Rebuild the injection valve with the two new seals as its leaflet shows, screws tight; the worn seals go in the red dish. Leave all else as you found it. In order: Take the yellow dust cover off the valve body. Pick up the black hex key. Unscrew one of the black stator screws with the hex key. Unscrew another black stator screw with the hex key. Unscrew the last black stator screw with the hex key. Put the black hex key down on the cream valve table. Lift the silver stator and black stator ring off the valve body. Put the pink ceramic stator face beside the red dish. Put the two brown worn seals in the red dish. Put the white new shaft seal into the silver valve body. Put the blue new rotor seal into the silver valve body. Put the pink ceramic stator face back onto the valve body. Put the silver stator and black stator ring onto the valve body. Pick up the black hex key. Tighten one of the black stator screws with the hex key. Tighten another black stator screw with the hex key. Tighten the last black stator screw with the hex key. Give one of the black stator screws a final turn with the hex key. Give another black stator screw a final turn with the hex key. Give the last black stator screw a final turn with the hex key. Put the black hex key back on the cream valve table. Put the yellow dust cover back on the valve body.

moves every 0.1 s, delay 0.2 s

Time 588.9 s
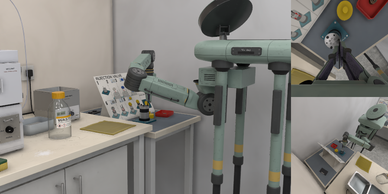C509 R504581742501600500600499505003e488543656

R492500503500557500500e500500502
R493500505500558500500e501498503
R494500506500558500500e500499505
R495500507500557501500e501497505
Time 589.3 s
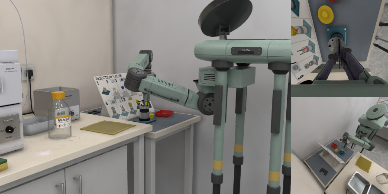C509 R500581743500600500571500429003e488543656

R497500508500557501500e499502508
R499500508500557500500e501498507
R500500508500556500500e500500508
R502500508500557500500e500501508
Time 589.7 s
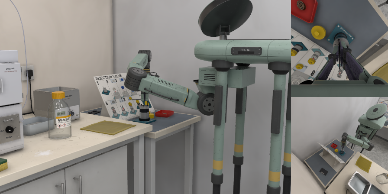C509 R499581746500600500493500400003e488543659

R504500507500557500500e500500507
R505500506500558500500e499504508
R506500505500553500500e497510508
hold
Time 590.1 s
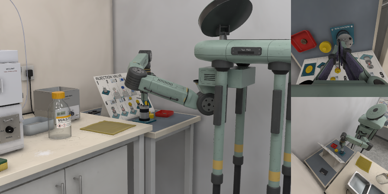C509 R500581750500600500415500448003e488543664

R500499500500503500500
R498495499500495500500
R498490499500493500500
R496492498500476500500
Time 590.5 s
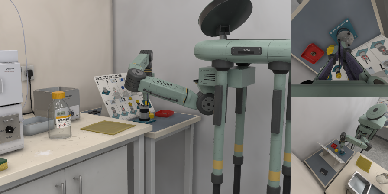C509 R501580750500600500406500466003e488544665

R493497496500457500500
R491500494500447500500
R492500493500447500500
R494500493501446500500e504490489
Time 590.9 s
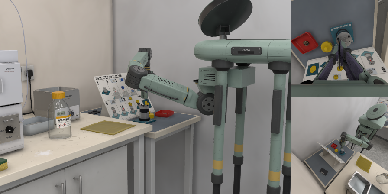C509 R499578749500600500429500429003e489541663

R496500492501446500500
R497500492500446500500
R499500492500445500500e504491491
R501499493500445500500e502496493
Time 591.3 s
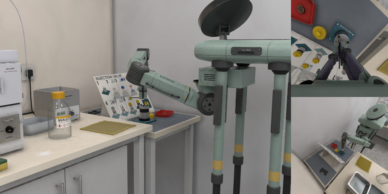C509 R496578746500600500511500401003e491534657

R502500494500447499500e500500495
R503500496500446499500e501499496
R504500497500445500500e500500497
R504500499500446500500e501499499
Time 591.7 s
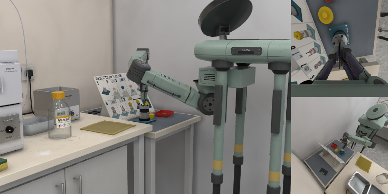C509 R496578743500600500574500432003e492533655

R504500500500446500500e499503501
R504500501500446500500e501498502
R504500503500446500500e499500504
R504500505500445500500e499500506
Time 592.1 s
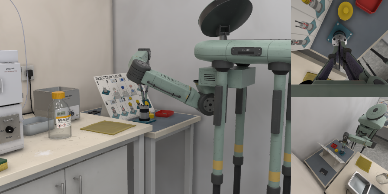C509 R498578743500600500599500516003e492533654

R503500507500446500500e499502507
R501500507500446500500e501499507
R499500508500445500500e500500508
R498500509500444500500e500499508
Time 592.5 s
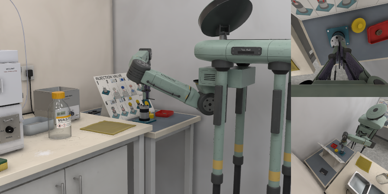C509 R500578745500600500557500582003e492533657

R497500509500445500500e499502509
R495500508500445500500e500500507
R493500507500449500500e502496505
R495501505500463500500e502496503
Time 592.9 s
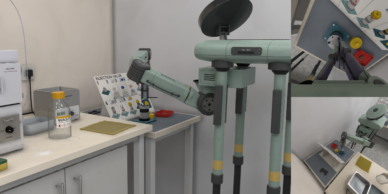C509 R499578749500600500488500599003e492533660

R497501503501478500500e499503502
R499501501500490500500
hold
hold
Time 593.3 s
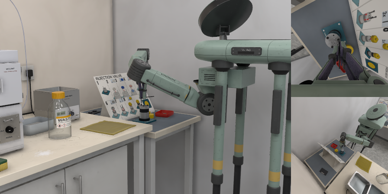C509 R497578751500600500444500583003e492533662

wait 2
R500501500
R501502500
R501504500
R500505500
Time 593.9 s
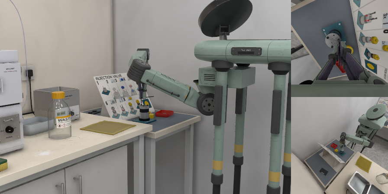C509 R497578751500600500443500582003e492533662

hold
hold
hold
R502500497501523500500
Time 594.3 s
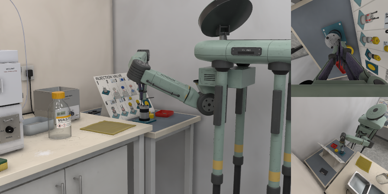C509 R497580751500600500443500582003e492533662

R503500494501545500500
R503500492500554500500e491521497
R501500492500555500500
R499500492500556500500
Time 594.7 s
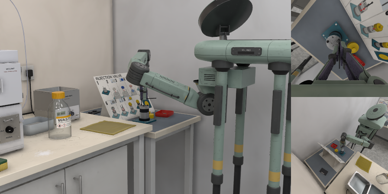C509 R498580748500600500492500600003e489539661

R498500492500555500500e499503494
R496500493500555501500e500500494
R495500494500554501500e501497493
R494500495500555500500e500500495
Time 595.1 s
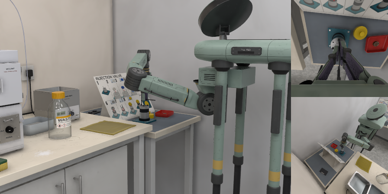C509 R497580745500600500568500573003e488543658

R493500496500554500500e502495495
R492500498500555500500e500500498
R492500499500556500500e500500499
R492500501500555500500e500500501
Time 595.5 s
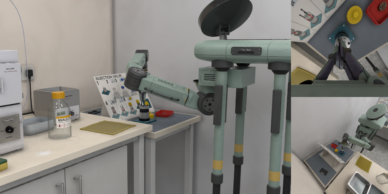C509 R494580743500600500600500501003e488542656

R492500502500555501500e499503502
R493500504500555501500e500500503
R494500505500555500500e500501505
R495500506500555500500e500499506
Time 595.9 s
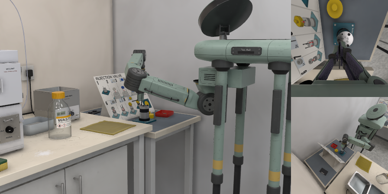C509 R491580744500600500576500435003e488543657

R496500507500555500500e500499506
R498500508500555501500e499503508
R500500508500555500500e501498507
R501500508500555500500e501498507
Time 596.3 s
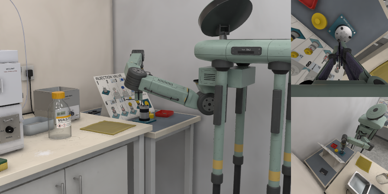C509 R489580747500600500504500400003e488542659

R503500507500555500500e500501507
R504500507500555500500e501498506
R506500506500556500500e500501505
R507500504500556500500e498508506
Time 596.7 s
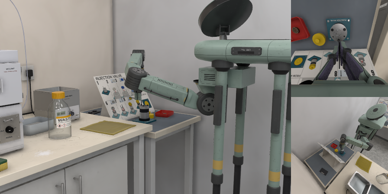C509 R490580750500600500430500429003e488543663

R507500503500552500500e497511506
R504497501500530500500
R500495500500505500500
R496496498500476500500
